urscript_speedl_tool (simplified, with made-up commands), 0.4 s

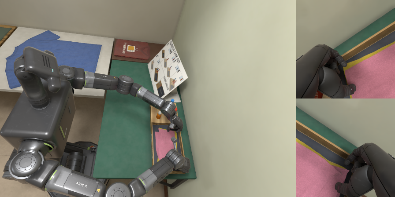R 322 954 291, -12 99 10, 99 12 4, 28, tips 15 17 124, 15 77 125, 7 43 74, -10 41 65, -22 40 56. L 316 954 505, -12 99 -10, -99 -12 -2, 28, tips 15 -17 124, 15 -77 125, 6 -43 74, -10 -40 65, -21 -39 59. Base. Camera 1002, 12 78 62, 99 -15 0

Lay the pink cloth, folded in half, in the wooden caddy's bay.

right: speedl(in_tool([0.012, -0.028, -0.105, -0.13, 0.00, 0.00]), a=5)
right: rq_move(181)
right: set_thumb([0.000, 0.000, 0.000])
right: set_index([0.001, -0.003, 0.000])
right: set_middle([0.000, 0.000, 0.000])
right: set_ring([0.000, 0.000, 0.003])
right: set_little([0.001, 0.000, 0.009])
left: speedl(in_tool([0.009, 0.025, -0.105, 0.13, 0.00, 0.01]), a=5)
left: rq_move(178)
left: set_thumb([0.000, 0.000, 0.000])
left: set_index([0.000, 0.000, 0.000])
left: set_middle([0.000, 0.000, 0.004])
left: set_ring([0.000, 0.000, 0.000])
left: set_little([0.000, 0.000, 0.000])
set_base([0.000, 0.000, 0.000])
